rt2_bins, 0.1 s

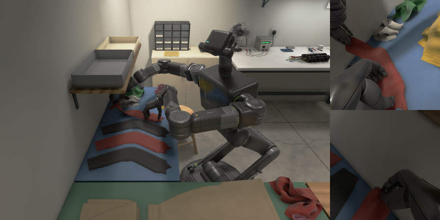R 573 -328 899, 39 0 -92, 92 -1 39, 0, tips 17 48 121, 20 60 126, 4 54 125, -12 51 122, -27 52 110. L 370 -221 817, 1 -1 -100, -69 72 -2, 52, tips 15 -13 124, 21 -80 125, 4 -80 125, -13 -80 122, -28 -83 109. Base. Camera 702 760 1538, -32 -77 -55, -92 39 0

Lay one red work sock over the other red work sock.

0 128 128 128 128 128 128 255 128 128 128 128 128 128 128 128 128 128 128 128 128 128 128 128 128 128 128 128 128 116 128 128 128 128 128 128 128 128 128 128 128 128 128 128 128 128 128 128
